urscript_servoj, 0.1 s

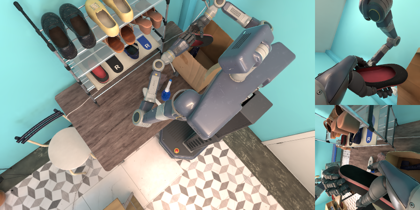R joints 74 71 -80 95 125 -86 49, 378 -177 483, -58 80 -19, 64 30 -71, 96, tips 15 -13 123, 21 104 125, 4 106 126, -13 107 122, -28 105 102. L joints 42 39 -84 107 -54 33 76, 372 -125 505, 30 -88 -37, 35 46 -81, 67, tips 16 -5 125, 21 -86 125, 4 -87 125, -13 -86 122, -27 -84 109. Torso joints 761. Base. Camera -4 494 1467, 20 -23 -95, -65 -76 5
servoj([1.2909, 1.2462, -1.4037, 1.6508, 2.1820, -1.5044, 0.8568]) # right
rq_move(0) # right
set_thumb([0.015, -0.013, 0.123]) # right
set_index([0.021, 0.104, 0.125]) # right
set_middle([0.004, 0.106, 0.126]) # right
set_ring([-0.013, 0.107, 0.122]) # right
set_little([-0.028, 0.105, 0.102]) # right
servoj([0.7304, 0.6825, -1.4702, 1.8627, -0.9405, 0.5770, 1.3211]) # left
rq_move(78) # left
set_thumb([0.016, -0.005, 0.125]) # left
set_index([0.021, -0.086, 0.125]) # left
set_middle([0.004, -0.087, 0.125]) # left
set_ring([-0.013, -0.086, 0.122]) # left
set_little([-0.027, -0.084, 0.109]) # left
set_torso([0.761])
set_base([0.000, 0.000, 0.0000])

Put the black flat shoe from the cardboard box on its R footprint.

servoj([1.2632, 1.2684, -1.3707, 1.5459, 2.2010, -1.5684, 0.8087]) # right
set_index([0.021, 0.105, 0.125]) # right
servoj([0.7313, 0.6775, -1.4685, 1.8619, -0.9378, 0.5799, 1.3167]) # left
rq_move(116) # left
set_thumb([0.018, -0.053, 0.113]) # left
set_index([0.020, -0.059, 0.122]) # left
set_middle([0.004, -0.075, 0.124]) # left
set_ring([-0.012, -0.079, 0.121]) # left
